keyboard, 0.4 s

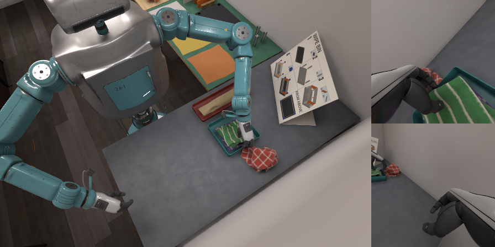R -281 859 88, 32 90 29, 80 -9 -59, 17, tips 15 24 124, 15 69 125, 7 43 74. L 237 957 369, 0 100 0, -41 0 91, 35, tips 15 -22 124, 21 -72 125, 4 -72 125. Base. Camera 1781, -4 90 44, 100 5 0

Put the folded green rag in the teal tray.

R> x1 L> a1 f3 w1 x6 thumb 0 -2 0 index 0 2 0 middle 0 2 0
